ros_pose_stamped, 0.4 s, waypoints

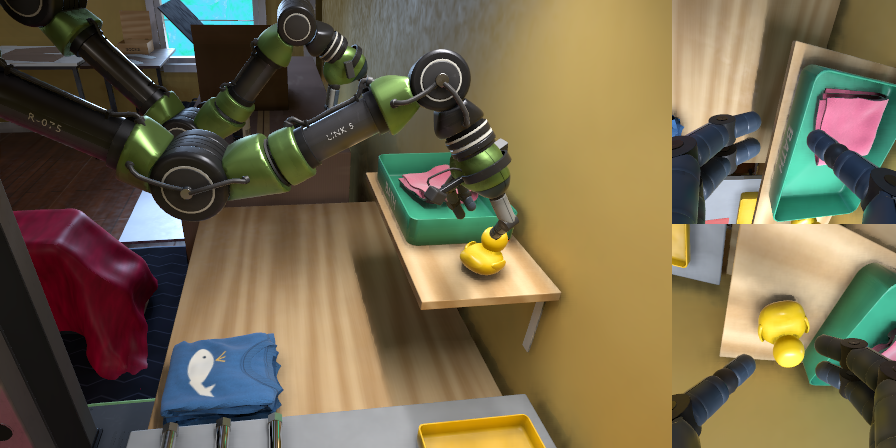R 831 -263 423, 32 31 -90, -43 89 15, 46, tips 0 -31 145, 12 32 147, -12 32 147. L 697 103 460, 26 0 -97, 96 13 26, 36, tips 0 27 146, 12 -26 147, -12 -26 147. Base. Camera 525 -840 776, 12 85 -51, 99 -13 2
right_pose: {position: {x: 0.8310, y: -0.2625, z: 0.4229}, orientation: {x: -0.202, y: 0.953, z: 0.122, w: 0.192}}
right_gripper: {position: 0.0464}
right_thumb: {thumb_x: 0.0000, thumb_y: -0.0314, thumb_z: 0.1454}
right_index: {index_x: 0.0115, index_y: 0.0321, index_z: 0.1465}
right_middle: {middle_x: -0.0115, middle_y: 0.0322, middle_z: 0.1465}
left_pose: {position: {x: 0.6967, y: 0.1034, z: 0.4604}, orientation: {x: 0.653, y: 0.746, z: 0.086, w: 0.099}}
left_gripper: {position: 0.0358}
left_thumb: {thumb_x: 0.0000, thumb_y: 0.0269, thumb_z: 0.1458}
left_index: {index_x: 0.0115, index_y: -0.0262, index_z: 0.1466}
left_middle: {middle_x: -0.0115, middle_y: -0.0259, middle_z: 0.1468}
base: {forward: 0.0000, left: 0.0000, turn_left: 0.000}

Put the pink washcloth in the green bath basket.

right_pose: {position: {x: 0.8232, y: -0.2669, z: 0.4215}, orientation: {x: -0.143, y: 0.969, z: 0.135, w: 0.150}}
right_gripper: {position: 0.0412}
right_thumb: {thumb_x: 0.0000, thumb_y: -0.0295, thumb_z: 0.1458}
right_index: {index_x: 0.0115, index_y: 0.0292, index_z: 0.1463}
right_middle: {middle_x: -0.0115, middle_y: 0.0292, middle_z: 0.1465}
left_pose: {position: {x: 0.6079, y: 0.1235, z: 0.4600}, orientation: {x: 0.638, y: 0.763, z: 0.067, w: 0.079}}
left_thumb: {thumb_x: 0.0000, thumb_y: 0.0270, thumb_z: 0.1458}
left_index: {index_x: 0.0115, index_y: -0.0263, index_z: 0.1465}
left_middle: {middle_x: -0.0115, middle_y: -0.0259, middle_z: 0.1467}
